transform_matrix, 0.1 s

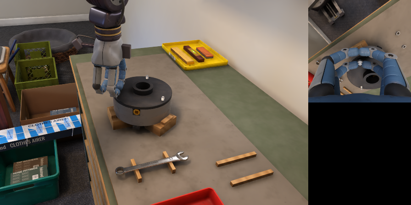R 737 218 107, 0 0 -100, 51 86 0, 0, tips 19 -7 130, 18 5 130, -18 12 132, -18 -11 132. Base. Camera 617 -377 483, 31 77 -56, 94 -35 4
matrix: -0.858 0.513 -0.003 0.737 0.513 0.858 0.004 0.218 0.005 0.002 -1.000 0.107; gripper: 0.000; thumb: 0.019 -0.007 0.130; index: 0.018 0.005 0.130; middle: -0.018 0.012 0.132; ring: -0.018 -0.011 0.132
base: 0.000 0.000 0.000

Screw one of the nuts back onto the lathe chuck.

matrix: -0.546 0.838 -0.007 0.742 0.838 0.546 -0.001 0.224 0.003 -0.006 -1.000 0.106; thumb: 0.019 -0.006 0.130; index: 0.018 0.002 0.128; middle: -0.018 0.007 0.129; ring: -0.018 -0.005 0.129
